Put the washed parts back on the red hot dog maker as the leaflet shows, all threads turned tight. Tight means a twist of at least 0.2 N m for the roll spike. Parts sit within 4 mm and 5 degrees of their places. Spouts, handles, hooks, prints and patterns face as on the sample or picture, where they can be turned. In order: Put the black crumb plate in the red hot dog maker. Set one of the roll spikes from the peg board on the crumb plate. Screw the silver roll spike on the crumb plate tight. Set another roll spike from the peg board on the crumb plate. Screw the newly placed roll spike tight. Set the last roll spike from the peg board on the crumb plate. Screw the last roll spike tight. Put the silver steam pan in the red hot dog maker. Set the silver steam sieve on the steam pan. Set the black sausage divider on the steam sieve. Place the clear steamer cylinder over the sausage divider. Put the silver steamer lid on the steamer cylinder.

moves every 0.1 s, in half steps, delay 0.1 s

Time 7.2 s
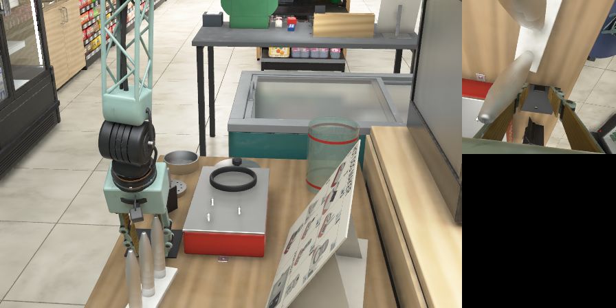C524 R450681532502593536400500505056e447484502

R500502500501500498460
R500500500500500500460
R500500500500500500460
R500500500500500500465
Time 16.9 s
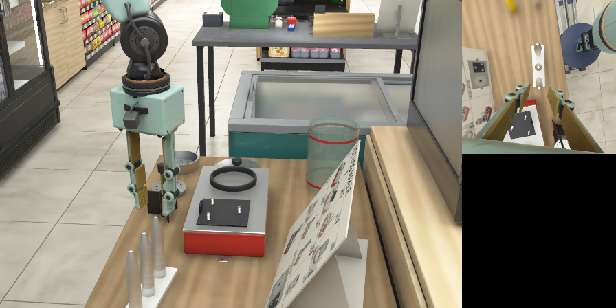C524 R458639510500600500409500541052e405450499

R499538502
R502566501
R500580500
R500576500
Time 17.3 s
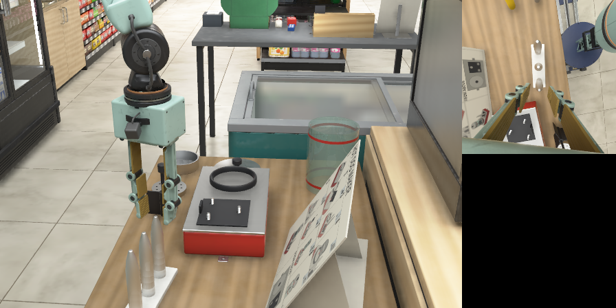C524 R458645511500600500409500541052e412454501

R500562500499500497500
R500542500
R500528500
R500512500
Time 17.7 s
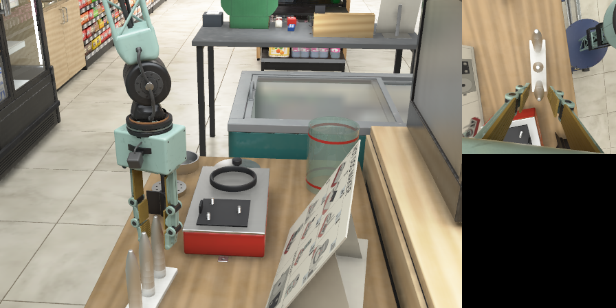C524 R458660511500600499409500541052e424463504

R500504500
hold
R498500499500500500460
R500500500500500500460
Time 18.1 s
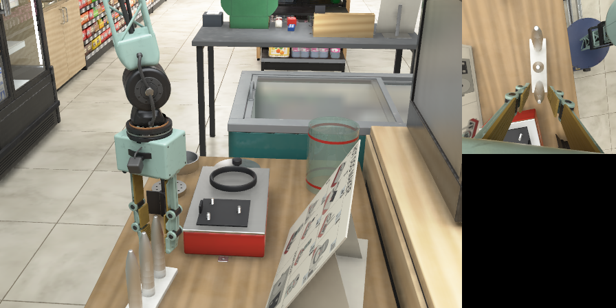C524 R458662511500600499409501541052e426464504

R500500500500500500460
R500500500500500500460
R500500500500500500464
hold
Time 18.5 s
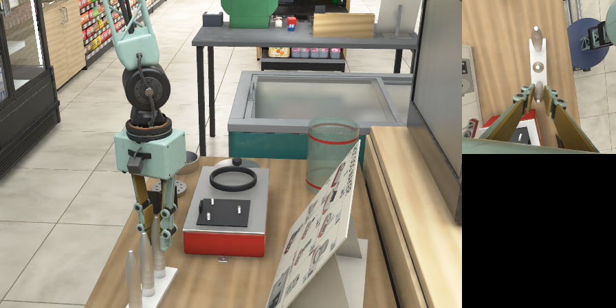C524 R458662511500600499409501541026e426464504

hold
hold
R500482500
R500462500
R501440503500494500500
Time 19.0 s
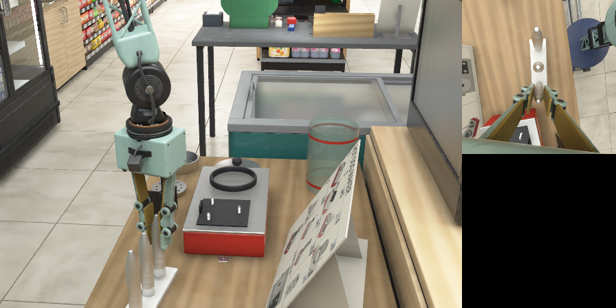C524 R458661511500600499409501541026e425464504

R506428510500486500500
R510430519499476502500
R515440528499468502500
R518458534500464500500
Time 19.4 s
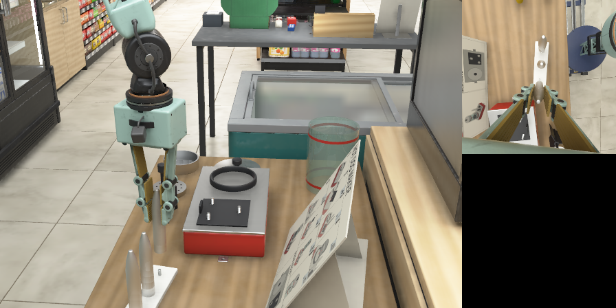C524 R460646513500600499404501529026e413455502

R517468536502462501500
R521476538503462499500
R522482541502462501500
R523488542501462498500
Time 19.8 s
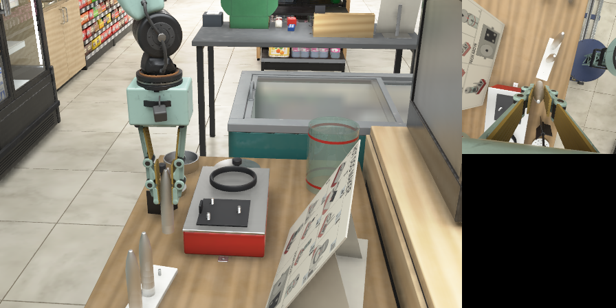C524 R464639521500600499400500501026e408452505

R523492542501462498500
R522494543503462499500
R524494544503462499500
R524494544502462501500
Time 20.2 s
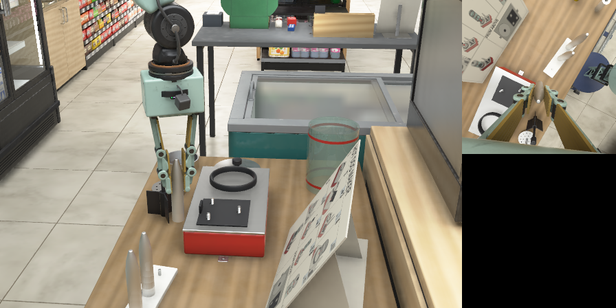C524 R468638530500600499404500473026e408453510

R524492544503462499500
R522494543501462498500
R522494543501462498500
R522494543503462499500
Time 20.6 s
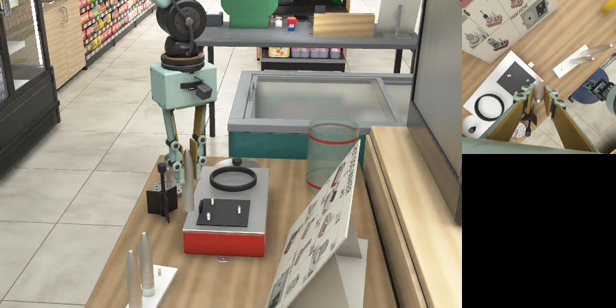C524 R473637539500600499414499450026e410455515

R522492543503462499500
R522492543503462499500
R522494543501464498500
R526494545501464498500
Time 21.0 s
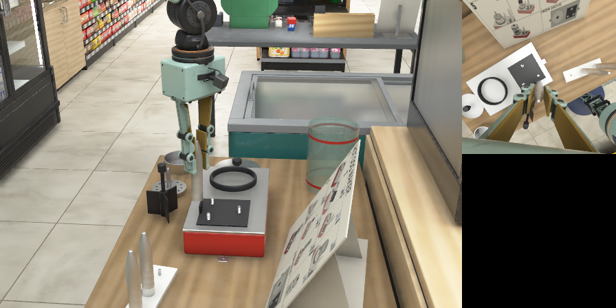C524 R478635549500600499434499425026e411458519

R526496550503464499500
R527506552502468501500
R526518550503476499500
R518528534501488498500
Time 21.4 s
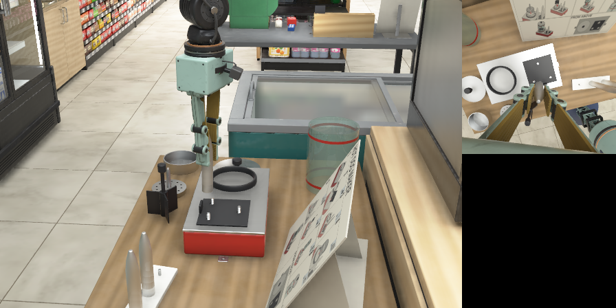C524 R484636560499600499455499411026e414461525

R506526514502496496500
R501516503
R499504497503500499500
hold
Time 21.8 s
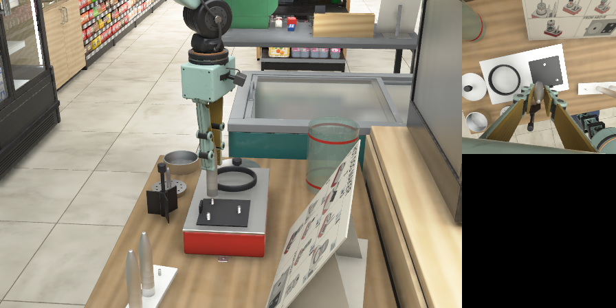C524 R485640563501600500458500409026e418465529

hold
R499508502
R498518504
R498524504
